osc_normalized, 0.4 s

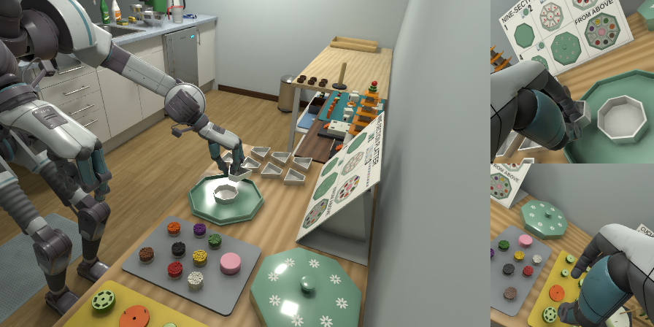R 637 -274 283, 0 0 -100, 100 0 0, 28, tips 21 25 153, 22 91 155, 9 54 93. L 717 183 70, 16 4 -99, -94 -31 -17, 0, tips 22 -49 153, 33 -67 154, 11 -65 154. Base. Camera 1071 -577 647, -31 78 -55, 92 39 5

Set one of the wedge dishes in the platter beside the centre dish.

[0.000, 0.000, 0.000, 0.000, 0.000, 0.000, 0.54, 0.000, 0.000, 0.000, 0.000, 0.000, 0.000, 0.000, 0.000, 0.000, 0.001, -0.011, -0.015, 0.009, -0.006, -0.014, 1.00, 0.000, 0.000, 0.000, 0.000, 0.000, 0.000, 0.000, 0.000, 0.000, 0.000, 0.000, 0.000]
